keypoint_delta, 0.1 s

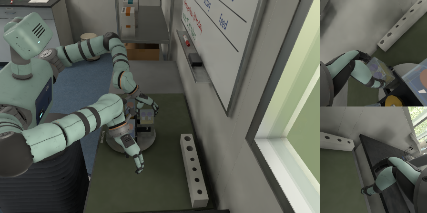R -65 601 470, 0 100 0, 63 0 -78, 60, tips 12 3 105, 17 75 105, 3 75 105. L -36 647 779, 0 100 0, -100 0 -9, 59, tips 13 -4 104, 18 -76 106, 3 -76 105. Base. Camera 801, 2 61 79, 100 -4 0

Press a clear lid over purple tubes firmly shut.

R500500500503500497498501504t500500500m500500500 L500510500514500501485501499t502472496i500518499m500512499 B500500500
